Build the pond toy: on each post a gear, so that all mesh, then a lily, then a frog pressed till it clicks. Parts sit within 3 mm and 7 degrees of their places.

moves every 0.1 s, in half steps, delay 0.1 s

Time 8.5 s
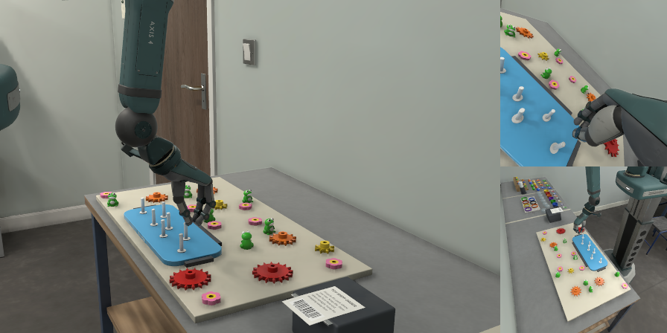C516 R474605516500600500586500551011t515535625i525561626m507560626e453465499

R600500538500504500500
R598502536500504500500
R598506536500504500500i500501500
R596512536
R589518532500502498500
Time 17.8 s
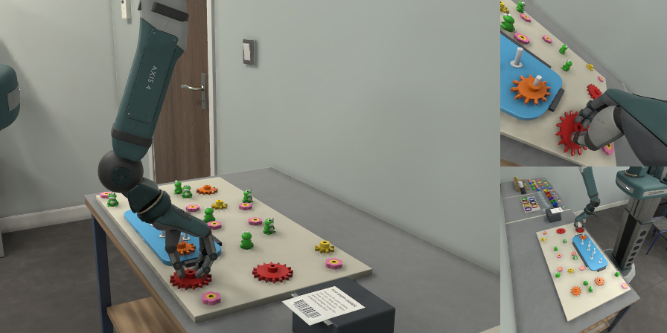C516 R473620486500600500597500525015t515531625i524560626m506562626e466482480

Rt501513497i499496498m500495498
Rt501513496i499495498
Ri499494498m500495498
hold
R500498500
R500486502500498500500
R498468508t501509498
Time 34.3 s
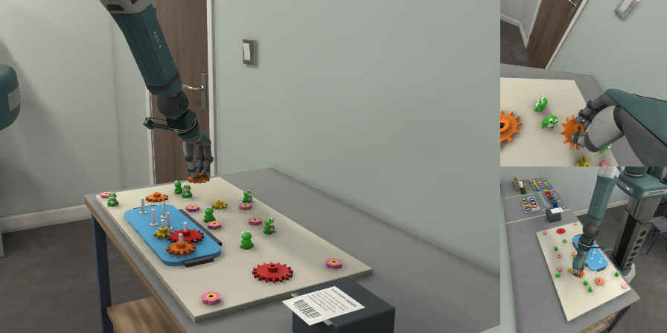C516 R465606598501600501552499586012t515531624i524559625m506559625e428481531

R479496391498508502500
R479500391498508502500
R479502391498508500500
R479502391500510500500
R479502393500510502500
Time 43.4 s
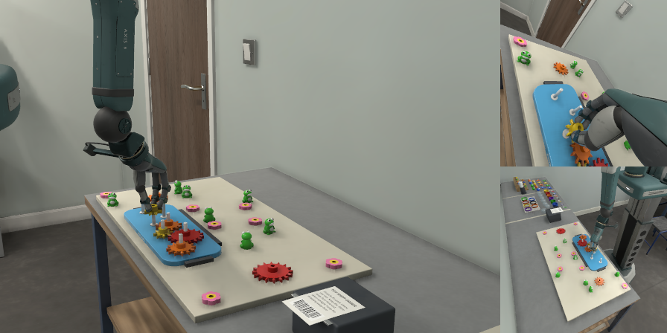C516 R444610549505600497551500586011t516533624i524559625m506560625e431469524

R496518500493478488500
R498518500493480488500
R498518500496488494500
R500516500498496498500
R500514498t500506498i499497499m500497498
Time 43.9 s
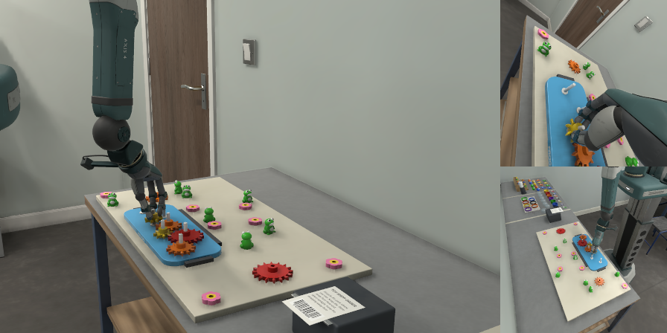C516 R444615549514599492536502593011t516533624i524559625m506560625e431473527

R500510498i499496499
R500506500i499496499
Rt500507498m500496498
Rt501509498
Rt501510497i499496498m500495498
Rt501507498i499497499m500496499
Rt500502500i500499500m500499500
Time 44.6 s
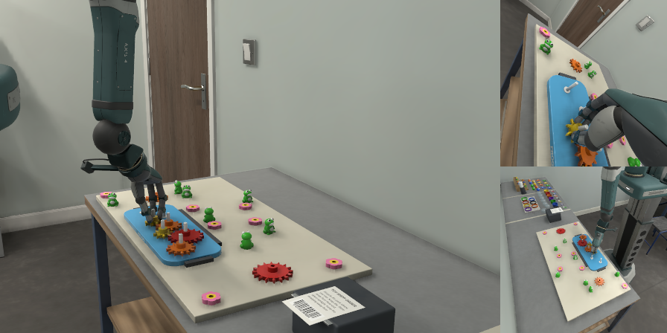C516 R444617549514599493536502593012t515533624i524559625m506560625e431476527

R502498498t500499500i500501500m500501500
R502496498t500497500i500503500m500503500
R502492498500502500500t500495500i500505500m500505500
R508480494504510504500t500488500i501514500m500513500
R517468485506522508500t500491500i500512500m500510500
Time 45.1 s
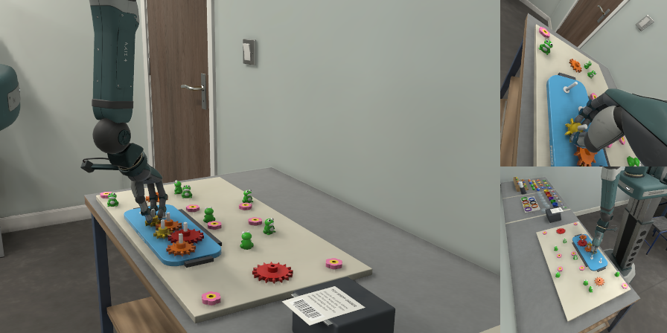C516 R444616549514599492537502593018t515529624i524562625m506563625e431475527

R541464466506528508500i499507500
R562466449504530506500
R573474439502532504500
R579484431502534504500
R583492430502534504500
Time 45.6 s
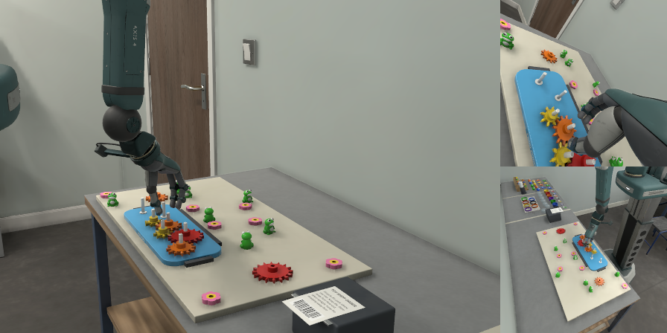C516 R456608539507600495559500581038t515521624i523573625m506573625e439466517

R583496428502534502500
R585498426504534502500
R585500426504534502500
R583500426504532502500
R583500426504532502500
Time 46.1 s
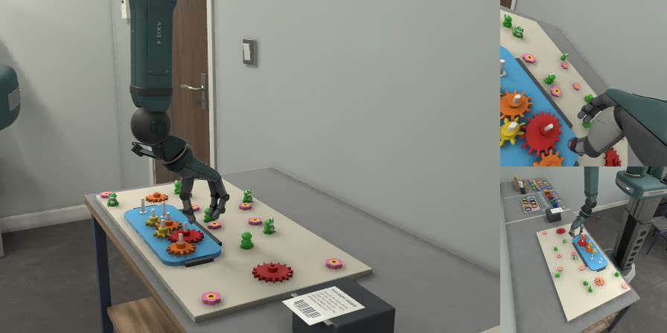C516 R478606521502600497582500557038t515520624i523573625m506573625e452466501

R583502426504532502500
R581506426504530502500
R579510427502526500500
R577514431500520500500
R566524441500516500500
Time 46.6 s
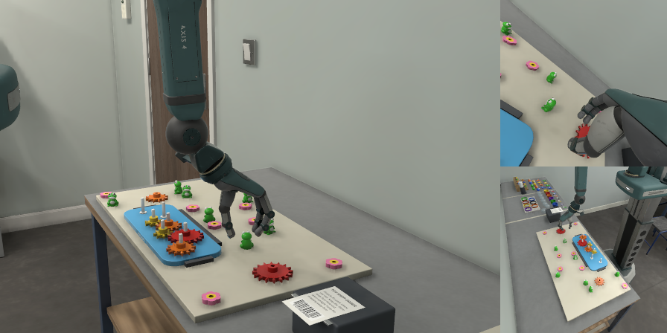C516 R500608502499600500595500532038t515520624i523573625m506573625e461468485

R552532452500512498500
R531530471500506498500
R511520487
R502510494
R500504498500500500500
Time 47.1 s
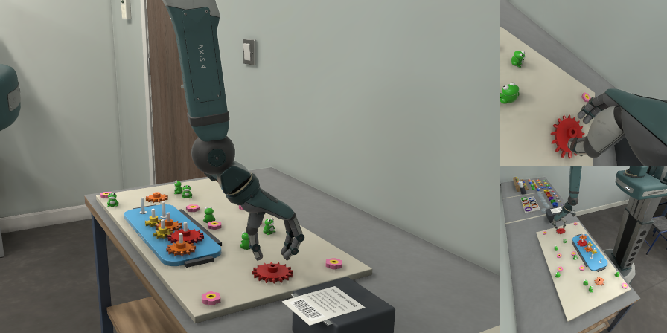C516 R511615493500600500597500523038t515520624i523573625m506573625e465476478

hold
hold
R500510500t500505500i500496500m500495500
R500522500
R500524500t500505500i500495500m500495500
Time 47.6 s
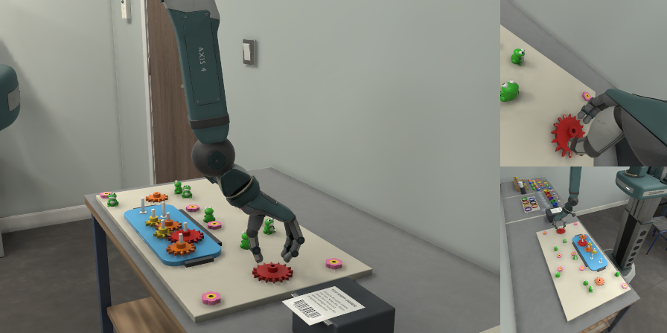C516 R512616492500600500597500523036t515521624i523572625m506572625e466477478

R500518500t500504500i500495500m500495500
R500510500t500504500i500495500m500495500
Rt500504500i500495500m500495500
Rt500504500i500495500m500495500
Rt500504500i500495500m500495500
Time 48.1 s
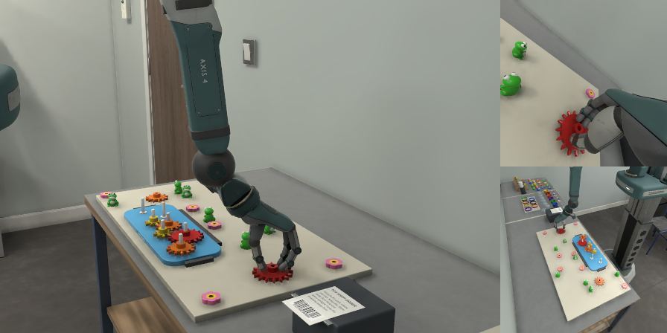C516 R512620492500600500597500523020t515529624i523564625m506564625e467481478

Rt500504500i500495500m500495500
Rt500499500i500495500m500499500
Rt500502499i500499499m500498499
R500502500t500507498i500498499m500497498
R500498500t501509498m500496498
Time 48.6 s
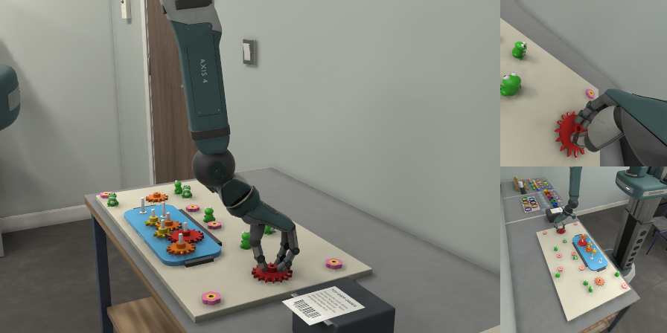C516 R512620492500600500597500523014t515530625i524559626m506560626e467481478

R498482502
R492464508500498500500i499497499
R477450525500492500500
R462444544500488500500t500507498i499496499
R449452560500484500500t500508498
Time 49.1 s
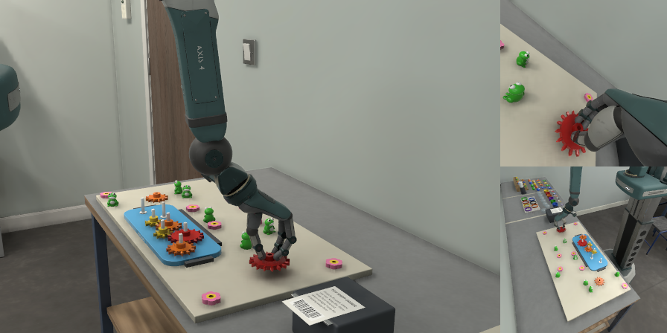C516 R509613495500600500597500525012t516532624i524560625m507559625e465474479

R439468569500482500500t501509497i499495498m499495498
R435480575500480500500
R431488579500478500500
R429494581500476500500
R429500581500476502500
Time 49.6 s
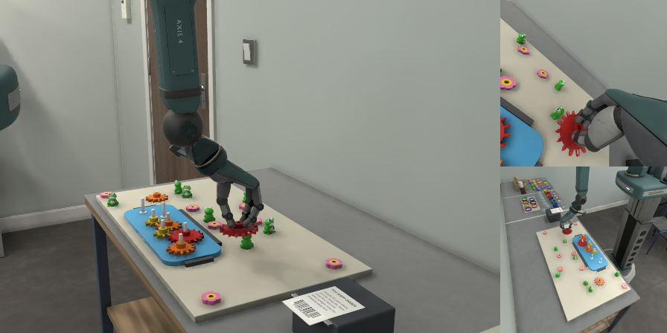C516 R493605513500600500591500542011t515533624i524559625m506559625e457465492

R429500581500476502500
R427500581500474500500
R429500581500474500500
R429500581502476500500
R429498581502476500500
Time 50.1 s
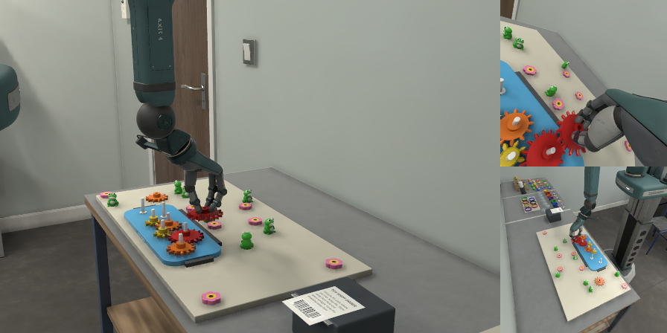C516 R474605534500600499578500563011t515533624i524559625m506559625e447465507

R427500579500474500500
R429500577500476500500
R431500575500478502500
R441500565500480502500
R454502550500484500500
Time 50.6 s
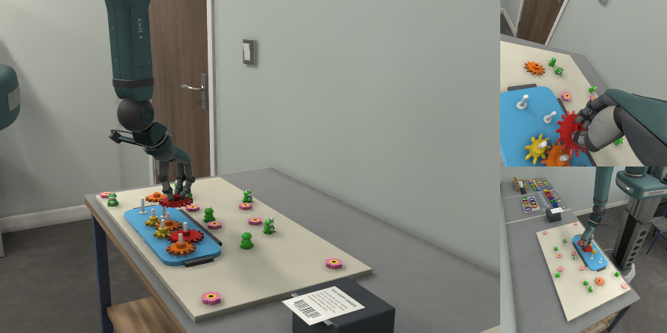C516 R456605554500600500562500579011t515533624i524559625m506559625e434465520

R471502531502490500500
R485500517
R492500506
hold
hold
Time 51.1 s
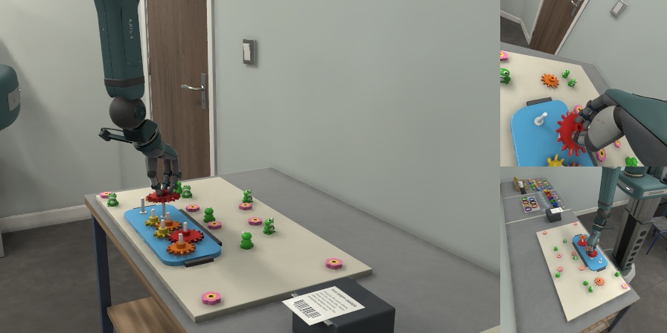C516 R449605562500600500555500583011t515533624i524559625m506559625e429466524

hold
R500506498
R498510498
R500512500
R500514500498498500500
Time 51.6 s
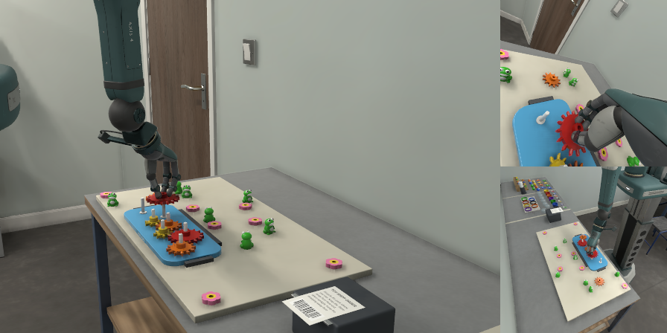C516 R448607562500600500555500583011t515533624i524559625m506559625e429467525

R500518500496492496500
R498524500496484490500
R496526500493480488500
R498526502494482490500
R498522500496490494500
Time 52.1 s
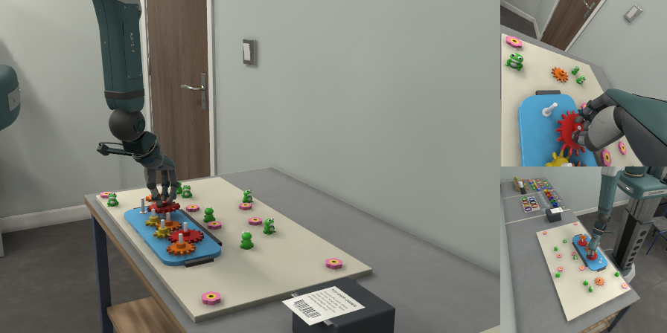C516 R448613562507600496545501589011t516533624i524560625m506559625e429472527

R498518498
R500514500
R500510500
hold
R500502498
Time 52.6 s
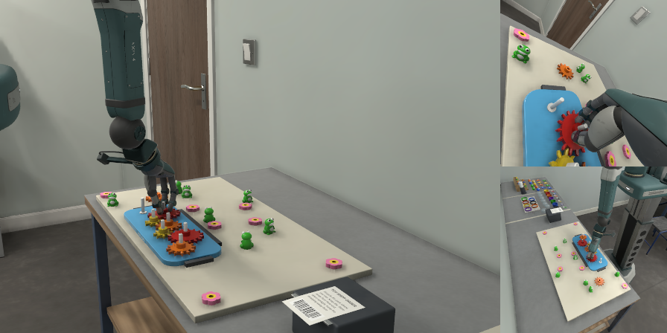C516 R448617562508600495542501591011t515533624i524559625m506558625e430476528

hold
Rt500509498i499494499m501497499
Rt500507499i499496499
Rt500502500i500499500m500499500
R500500498t500499500i500502500m499501500
R500498498t500497500i500504500m499503500
R500496500t500495499i500505499m500505499
R497490512502506504500t500489500i500513500m500514500
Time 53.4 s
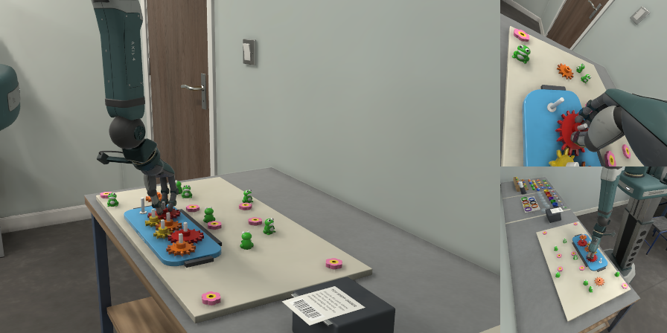C516 R448616562508600495542501591015t515531624i524561625m506560625e430476528

R493488528506512510500t500491500i500511500
R488492555507510512500m500508500
R481496577506504510500m501502500
R476498589504496506500
R476500593502490502500
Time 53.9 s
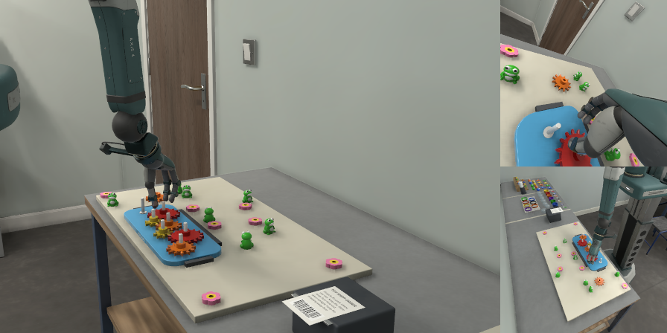C516 R445615573501600499548500588038t515521624i524574625m506574625e426476531

R476500591500486500500
R474500587500488500500
R475500577500490500500
R481500565502492500500
R488500543502494500500
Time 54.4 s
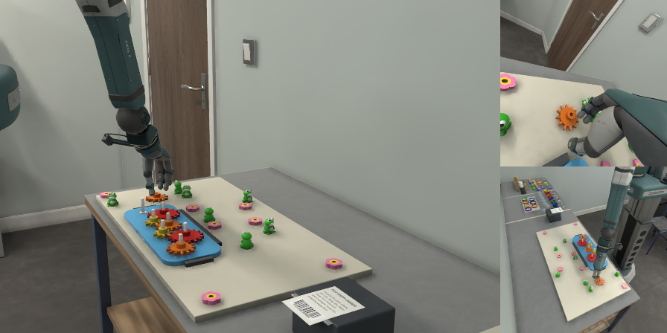C516 R439615597500600499538501592038t515520624i524574625m507574625e418481536

R493500522
R496500508
hold
hold
hold
R500512500t500505500i500496500m500495500
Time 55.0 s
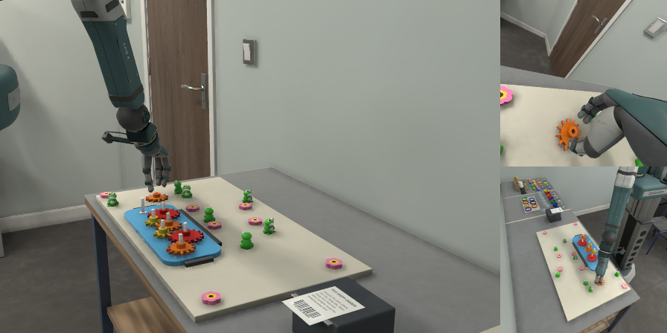C516 R437615603500600500536500593038t515520624i524574625m507574625e416484537

R500524500
R500524500m500495500
R500518498t500504500i500496500m500495500
R500510498m500495500
Rt500503500i500496500m500495500
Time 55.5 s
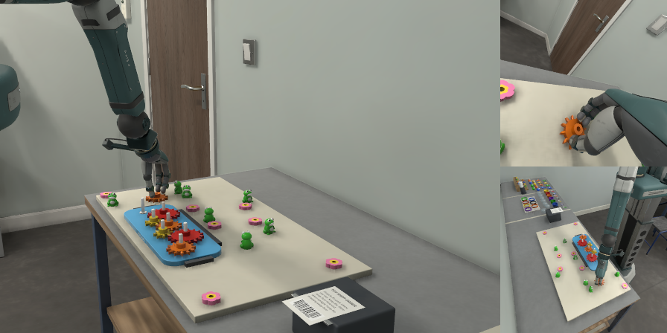C516 R437620603500600500536500593028t515526624i524569625m507567625e416488538

R500502500t500503500i500496500m500495500
Rt500504500m500495500
Ri500496500m500495500
R500500498t500504500i500496500m500499500
Rt500499500i500496500
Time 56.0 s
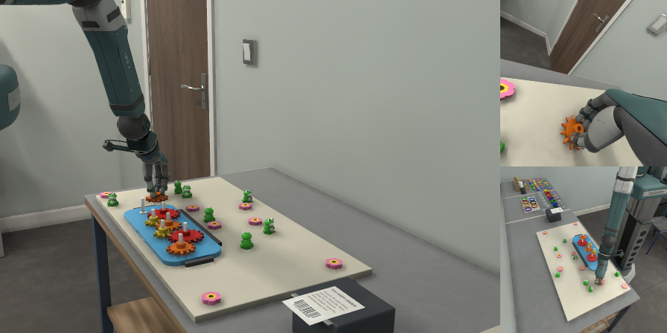C516 R437620603500600500536500593017t515530624i524563625m507560626e416489538

Ri500496500
R500498500i500496501
R500484498i500496500
R500466492i500494500
R499444476t500502500i500498500m500499500
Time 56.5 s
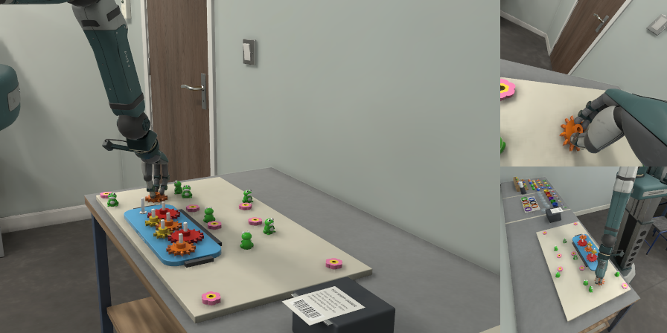C516 R437619603500600500536500593015t515529624i524558626m507560626e416487538

R496436456500502500500t500506499i499498499m500497499
R495448432500504500500t501510498i499496498m499495498
R494468414500506500500t500505500i500496500m500495500
R494484408500506500500
R494494408498506500500t499501501m500497501
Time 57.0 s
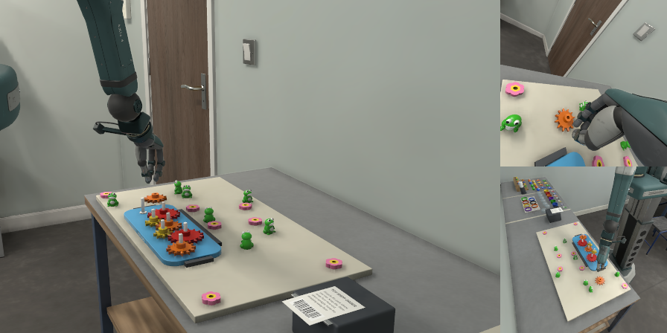C516 R436606589500600501539499592002t516537623i524552625m506556624e417470533

R493500420498506500500t500503501m500496500
R495502438498506500500t500504500m500496500
R498504464t500505500
R499504484t500502499i500499499
Rt500506498i499497499m500497498
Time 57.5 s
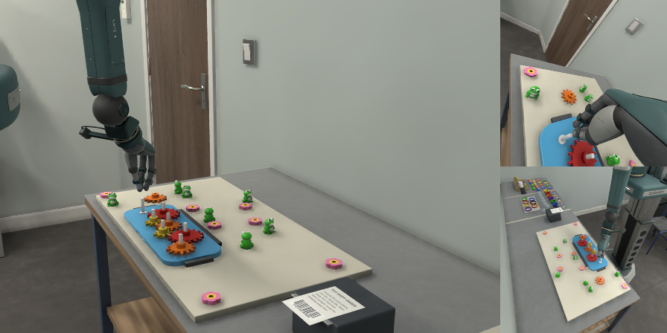C516 R434605570500600500543500590000t515539625i524551626m507551626e419466530

Rt501510496i499495498m499495497
Rt501507498i499497499m499497498
Rt500503500i499499500m500499500
R500500502i499499500
R501498516500500500500t500497500i500504501m501505501
R504496538500498500500t500487501i502514501m500511501
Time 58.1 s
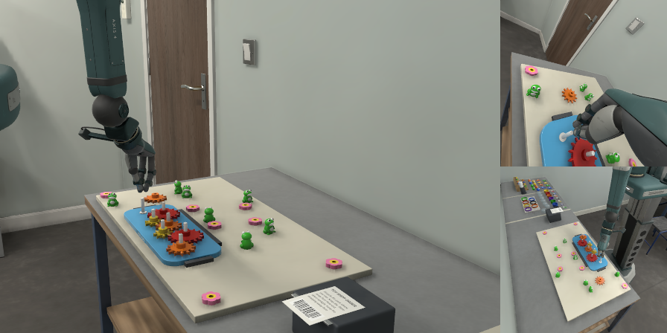C516 R434606570500600500543500590000t515541624i523550626m506550625e420466530

R505498566500496500500t500483500i501518501m501524502
R504504588500494500500t500483500i500518499m500518500
R504510598500492500500
R504518596502492500500
R505530580
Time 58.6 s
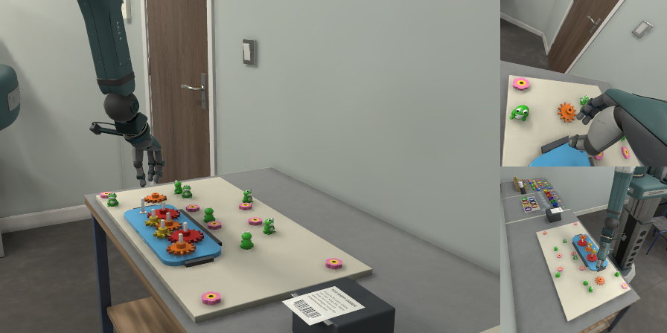C516 R435606588500600499539501592034t515522625i524571626m507572626e417471533

R504540558502496500500i500501500
R501534532
R499522512
R498510500
hold
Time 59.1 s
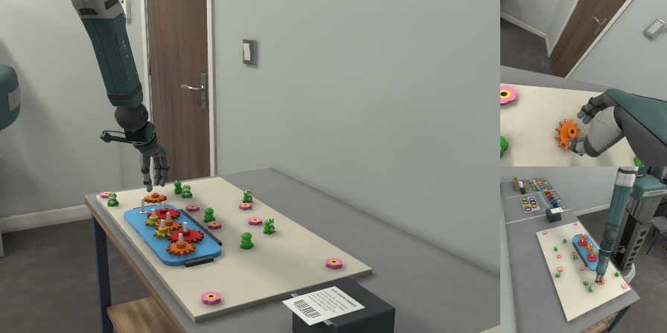C516 R436615602500600500536500593037t515520625i524573625m507573626e416483537

hold
R502512500t500506500i500495500m500494500
R502524500
R500524498t500506500i500495500m500494500
R500518500t500505500i500495500m500494500
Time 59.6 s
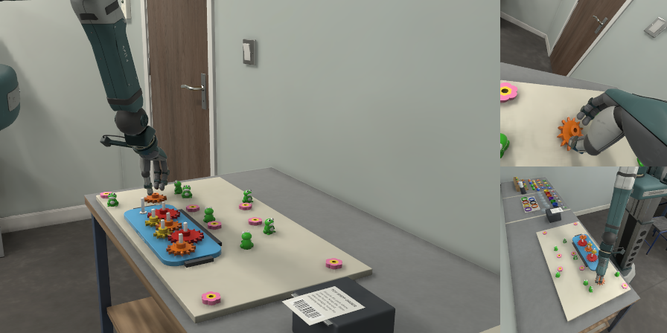C516 R436618602500600500536500593029t515524625i524569625m507568626e416486538

R500510500t500505500i500495500m500494500
R500504498t500505500i500495500m500494500
Rt500505500i500495500m500494500
Rt500505500i500495500m500499499
Rt500500499i500495500
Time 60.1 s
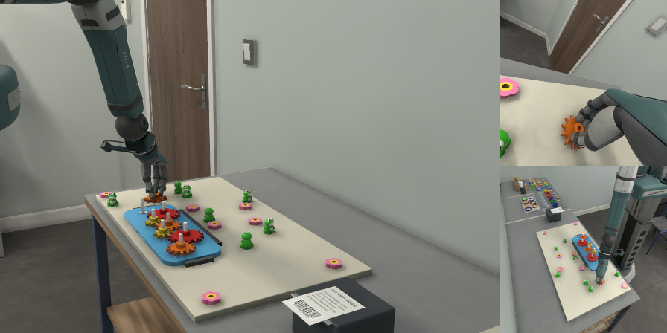C516 R436620602500600500536500593015t515531625i524562625m507561626e416488538

R500502500t500500499
Rt500506499i499498499m499495499
Rt501511498i499498499m499494499
Rt501514496i499497498m499494498
Rt501513496i499495498
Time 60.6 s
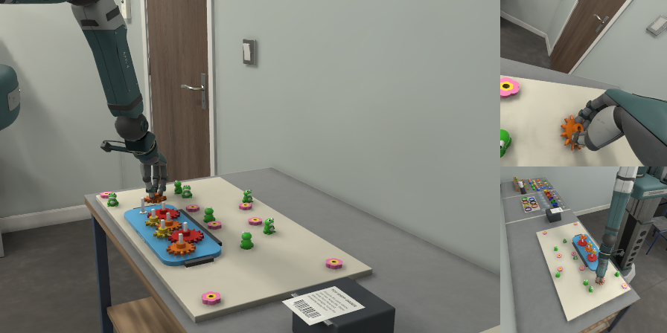C516 R436620602500600500536500593012t515532625i524559626m506559626e416488538

R500498500m500494497
R500484498t501511497
R500466494
R499446478500502500500
R498438458
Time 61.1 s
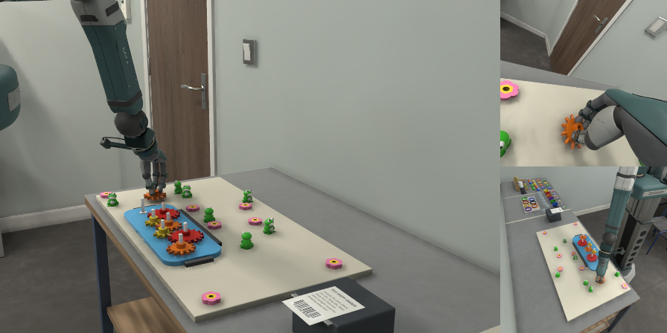C516 R436617601500600500536500593011t515534624i524560625m506559625e416484537

R497448436500504500500
R496464418500506500500
R496482410498506500500
R496496408498506500500
R495502422500506500500
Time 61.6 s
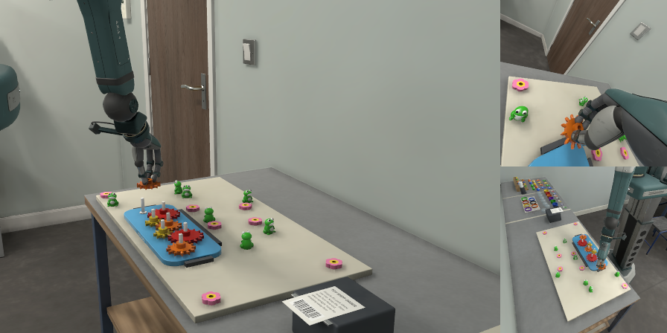C516 R435605583500600500540500592011t515534624i524560625m506559625e417468532

R498502442500506500500
R501502466
R499502484
hold
hold
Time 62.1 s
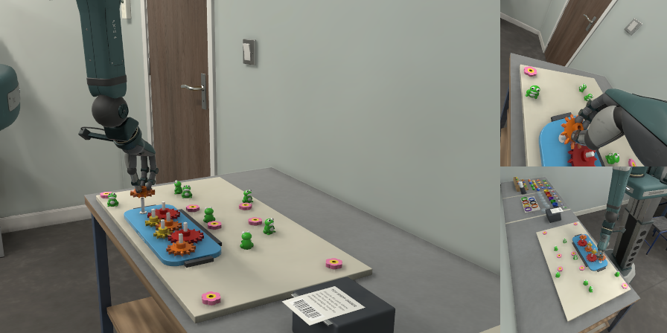C516 R434605569500600501543499590011t515534624i524560625m506559625e420466530

hold
R500506496498502502500
R500510494
R500512496t500511497
R500514500
R500518500
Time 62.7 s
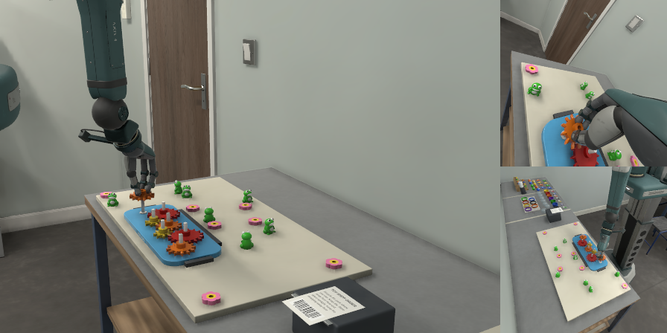C516 R434607569499600500544501590011t515533624i524560625m506559625e420467530

R500524500500502502500
R500528500502504502500
R500526498502504502500
R500522498502504502500
R500518498
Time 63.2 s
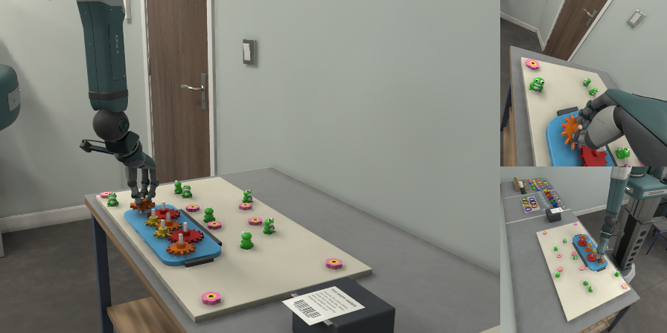C516 R434614569498600501546500589011t515534624i524560625m506559625e421473532

R500512500500500500500
R500508500
R500506500
hold
hold
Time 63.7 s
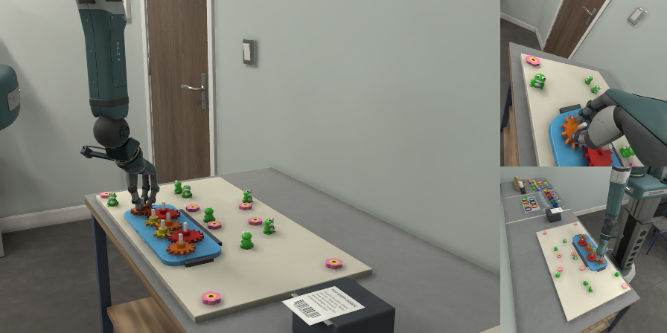C516 R434617569498600501547500588011t515534624i524560625m506559625e422476533

R500500498t500505499i499497500m500496499
Rt499500500i500499500m500499500
R500498500t500498500i500502500m500502500
R500494500t500496500i500504500m500504500
R494482506498494498500t500490499i500511499m500511499
R485470517498488496500t500482499i500518499m500519499
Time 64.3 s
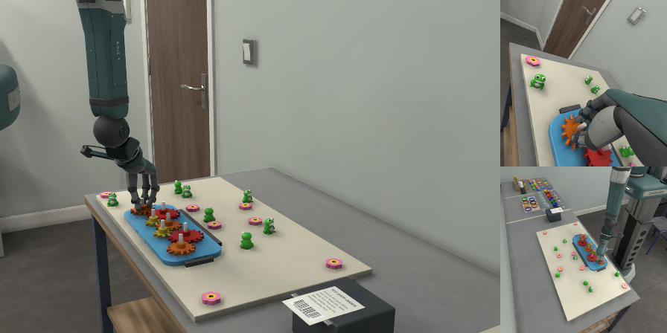C516 R434616569498600501547500588016t515531625i524562626m506562625e421476533

R468470539500484496500t500486500i500515500m500515500
R451478560500482498500i500508500
R441486573500482500500
R435494577500482502500
R433500577500482500500
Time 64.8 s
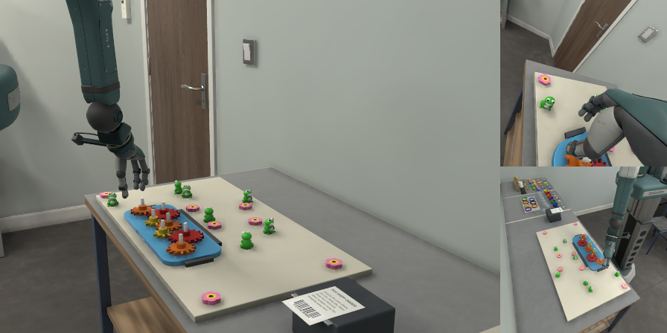C516 R425610581500600500533500594050t515514625i524579625m506579625e413471535

R433504577500482500500
R435508575500484500500
R437514571500486500500
R447520562502488500500
R458526548502492500500
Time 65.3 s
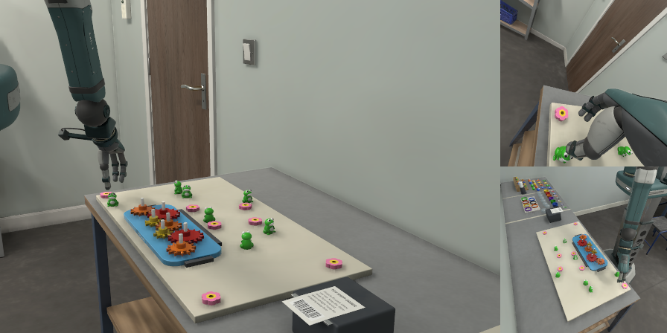C516 R407612601500600499518501598050t515514625i524579625m506580625e400477540

R473524527502494500500
R488518511
R496508502
hold
R500500500
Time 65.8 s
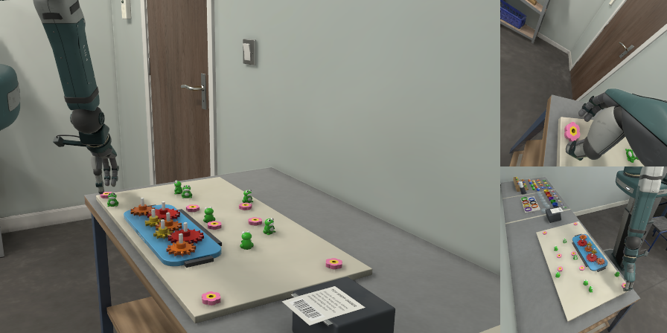C516 R401617608500600500513500599050t515514625i524579625m506580625e397484542

R500500500
R500502500t500506500i500495500m500495500
R500512500
R500522500t500506500i500495500m500495500
R500522500t500505500i500496500m500495500
R500518498t500504500i500496500m500495500
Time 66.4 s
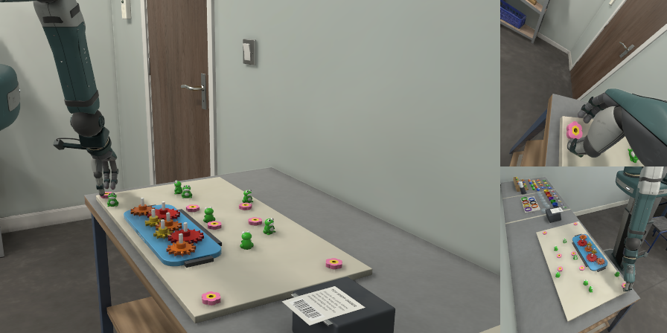C516 R401620608500600500513500599040t515520625i524574625m506575625e397487543

R500510500t500504500i500496500m500495500
Rt500505500i500496500m500495500
Ri500496500m500495500
Rt500501499i500496500m500501500
Ri500496500
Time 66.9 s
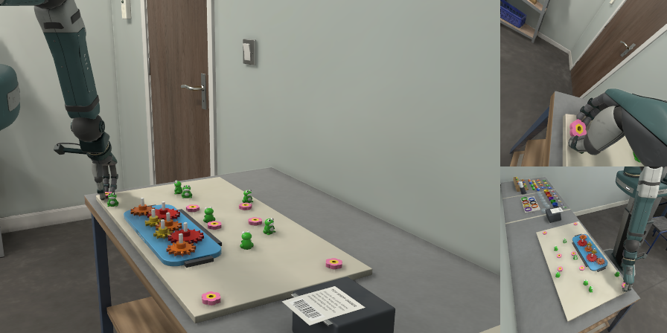C516 R401622608500600500513500599030t515523625i524568625m506568626e397489543

Rt501507499i499500500m500497499
Rt501511498i499499499m500494498
Rt501509499m500496499
Rt501509498i500497499m500496499
Rt501510498m500495499
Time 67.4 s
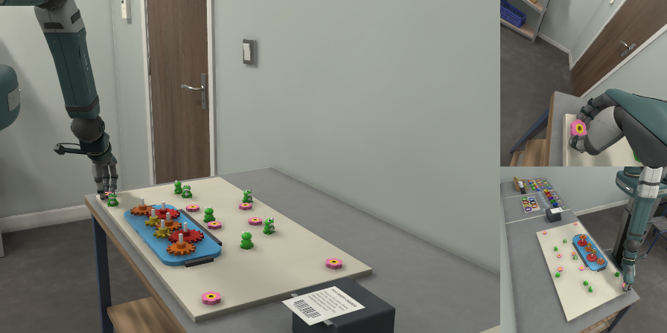C516 R401622608500600500513500599029t515524624i524568625m506568625e397489543

R502498500
R504482496500502500500t500509498
R508464490
R523448473500506500500
R540442452500510500500
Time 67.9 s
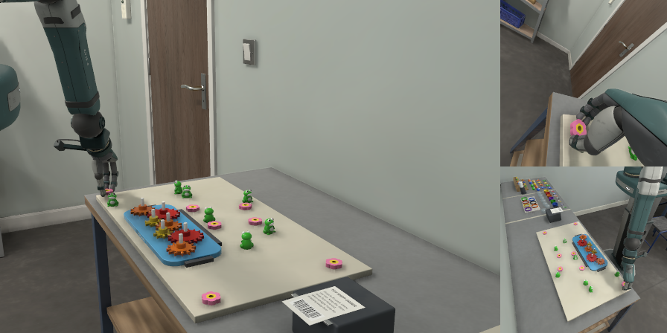C516 R402618607500600500514500599028t515525624i524568625m506569626e397485542

R553454436500512500500
R561470427498514500500t501511498i499496499m500494498
R567484421498518500500i499495500m500493498
R569492419500518500500
R568498417500520500500i499495499
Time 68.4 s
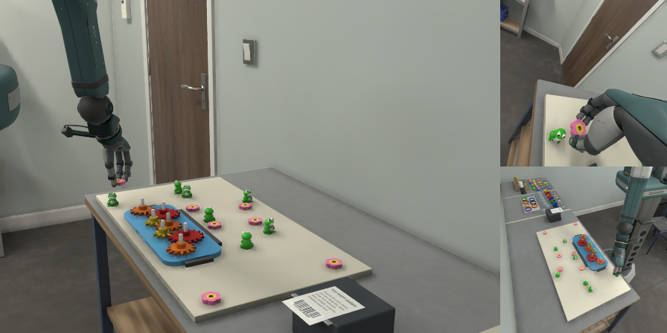C516 R416608590500600500526500597028t515525624i524568625m507569626e406471537

R569500421498520500500
R559502431498518500500
R546502446500514500500
R531502465500508500500t500510498i500497499m499494498
R515502483t500509498m499495498
